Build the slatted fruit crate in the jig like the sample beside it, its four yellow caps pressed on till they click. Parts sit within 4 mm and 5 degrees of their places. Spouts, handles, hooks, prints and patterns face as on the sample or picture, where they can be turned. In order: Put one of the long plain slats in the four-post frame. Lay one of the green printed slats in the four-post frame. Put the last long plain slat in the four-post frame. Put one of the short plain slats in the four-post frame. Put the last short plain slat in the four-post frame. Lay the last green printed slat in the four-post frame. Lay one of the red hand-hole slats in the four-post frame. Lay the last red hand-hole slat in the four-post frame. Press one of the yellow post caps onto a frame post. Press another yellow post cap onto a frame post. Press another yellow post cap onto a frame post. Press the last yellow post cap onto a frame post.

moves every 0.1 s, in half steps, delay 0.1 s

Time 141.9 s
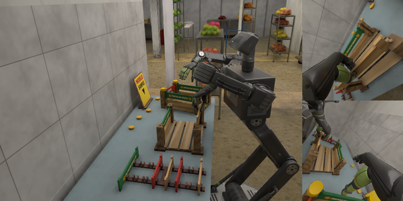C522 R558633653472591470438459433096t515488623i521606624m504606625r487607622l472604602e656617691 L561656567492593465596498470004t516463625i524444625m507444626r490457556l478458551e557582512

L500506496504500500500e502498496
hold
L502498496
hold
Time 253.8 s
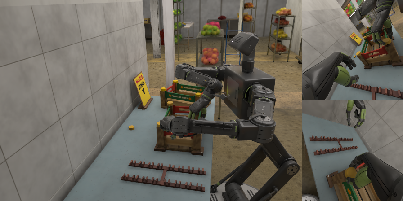C522 R552656528495600499407496463033t515522624i523568625m506571625r490543556l478542551e543605607 L513645484490592539524540412026t515474625i524433625m506433625r490460566l479461559e595616439

R502508502
R502508504
R502506504
hold
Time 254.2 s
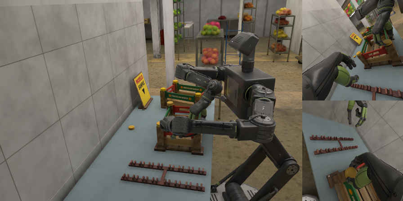C522 R552658528495600499407495463033t515522624i523568625m506571626r490543556l478542551e543605607 L513645484490592539524540412026t515474625i524433625m506433625r490460566l479461559e595616439

hold
hold
R502504504
R502512504
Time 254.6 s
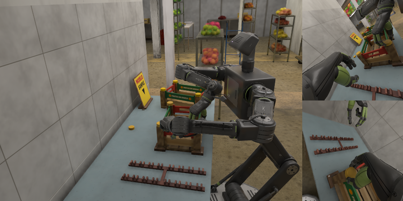C522 R552658528495600499407495463033t515522624i523568625m506571626r490543556l478542551e543605607 L513645484490592539524540412026t515474625i524433625m506433625r490460566l479461559e595616439

R502522504
R502532504
R502532506
R502530506t505544481m500477491
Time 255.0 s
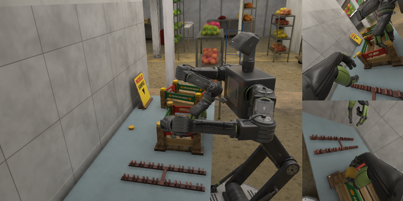C522 R552660528494600498407494463032t515522624i523568625m506570625r490543556l478542551e542606607 L514645484490592539524540411026t515474625i524433625m506433625r490460566l479461559e595616439

hold
R502526506
R502512506
R502498506502498498500
R502496504
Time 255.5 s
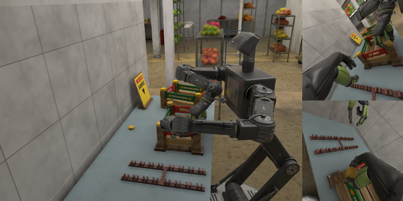C522 R552660528495600499407495463032t516522624i523568625m507570625r490543556l478542551e542607607 L513645484490592539524540412026t515474625i524433625m506433625r490460566l479461559e594616439

hold
hold
R504494504
R504492504
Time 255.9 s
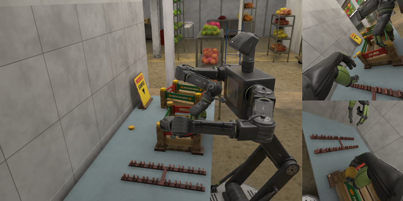C522 R552660528496600499407496462032t516522624i523568625m507570625r490543556l478542551e542606607 L513645484490592539524540411026t515474625i524433625m506433625r490460566l479461559e595616439

hold
R504490504
hold
hold
hold
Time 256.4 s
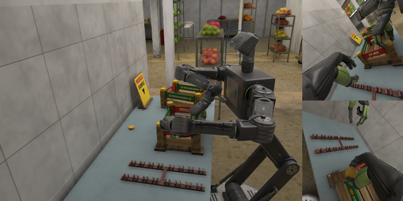C522 R552660528496600499407496462032t516522624i524568625m507571626r490543556l478542551e542606607 L513645484490592539524540412026t515474625i524433625m506433625r490460566l479461559e595616439

R502494502t501524494i499488497m499487496
R502498502t500501500i500499500m500499500
R504498504t500498500i500502500m500502500
R504494504t500497500i499504500m501504500
R502474502t500490500i499510500m500509499r500499502l500499501
R496450506t499488500i499515500m500513499r500497503l500500503
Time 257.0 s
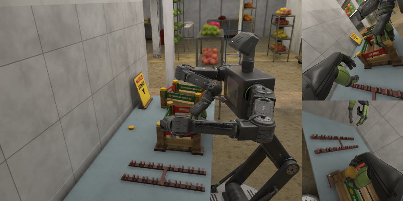C522 R552659529496600499408496462040t516519624i524573625m508575626r490543556l478542551e542606607 L513645484490592539524540412026t515474625i524433625m506433625r490460566l479461559e595616439

R474444524500504500500t499492500i499511500m499509499r500498506l500499503
R447452543500506500500i500505500m499503500r500499504l501498506e499476556
R429472557500506500500i500499500r500500503e497490574
R421490565498506500500t500501500r500500502l500500503e499504580
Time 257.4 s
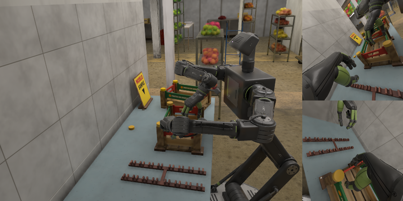C522 R544649535496600499406496465060t515509624i523585626m507585625r490540562l478540556e543601615 L513645484490592539524540412026t515474625i524433625m506433625r490460566l479461559e595616439

R419498565498506500500m500499500r500500502l500500502
R419498565500508500500r500500502
R421498565500508500500r500500502
R421500565500508502500r500500502
